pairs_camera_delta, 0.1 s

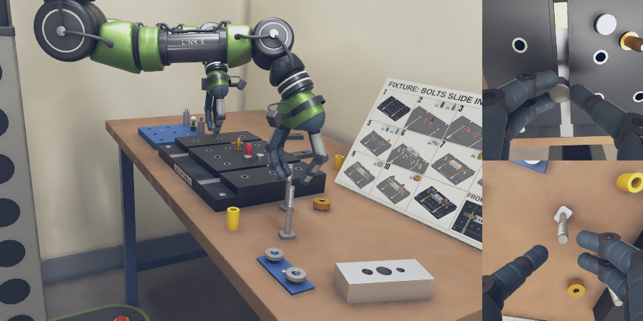R 98 23 798, -5 94 33, -78 -24 57, 26, tips 0 -22 146, 12 21 146, -12 21 146. L -70 -95 1199, -5 94 34, 34 33 -88, 10, tips 0 14 145, 12 -13 147, -12 -13 146. Base. Camera 413, 5 -94 -33

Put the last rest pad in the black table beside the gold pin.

R: position x=+0 y=+0 z=+0 grip=+1 thumb thumb_x=+0 thumb_y=+0 thumb_z=+0 index index_x=+0 index_y=+0 index_z=+0 middle middle_x=+0 middle_y=+0 middle_z=+0 | L: position x=+32 y=+21 z=-27 rotation rx=-0.6 ry=+2.2 rz=+0.4 grip=-10 thumb thumb_x=+0 thumb_y=-9 thumb_z=-3 index index_x=+0 index_y=+6 index_z=-2 middle middle_x=+0 middle_y=+7 middle_z=-3 | base forward=+0 left=+0 turn_left=+0.0
